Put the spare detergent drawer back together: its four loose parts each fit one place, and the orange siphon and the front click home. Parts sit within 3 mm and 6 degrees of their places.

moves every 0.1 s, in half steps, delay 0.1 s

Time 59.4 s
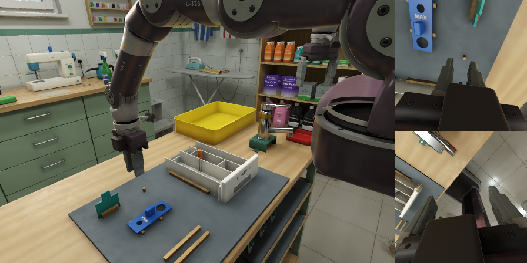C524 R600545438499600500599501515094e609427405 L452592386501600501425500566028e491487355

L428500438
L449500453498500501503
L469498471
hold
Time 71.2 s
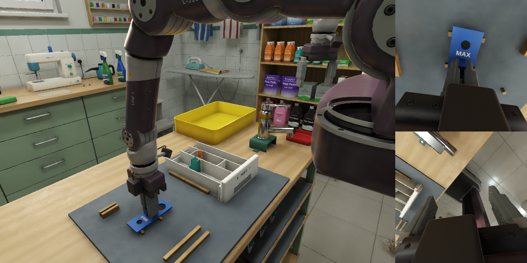C524 R600545438499600500599501515094e609427405 L467610366500600500425500567011e489489350

L527456535500528500500
L542454556500544500500
L553458570500556497500
L559460578500562497500
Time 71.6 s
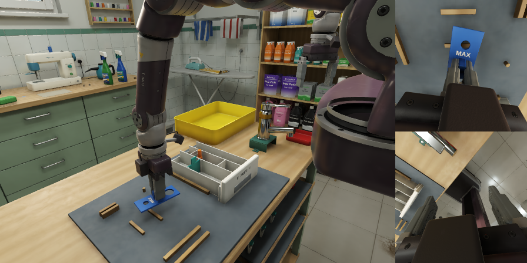C524 R600545438499600500599501515094e609427405 L473602375499600500443499582011e494482355

L558460581502564499500
L560464580502564499500
L560466580500564497500
L560472583499564498500
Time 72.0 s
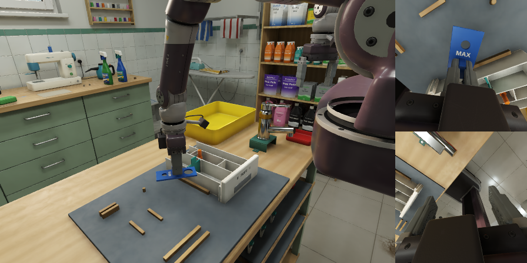C524 R600545438499600500599501515094e609427405 L486594393499600500486500599011e505476364

L561480584500566500500
L563490585502568499500
L562496583500566497500
L559502578502562499500
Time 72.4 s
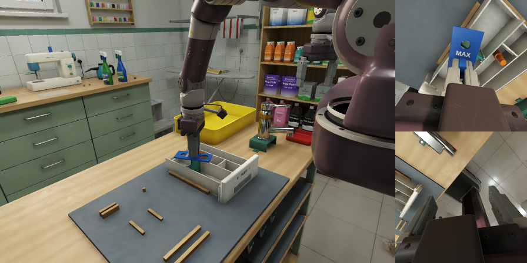C524 R600545438499600500599501515094e609427405 L499590411500600499534501594011e517477373

L552510569502556499500
L538514549502540499500
L521514526502524499500
L508508511
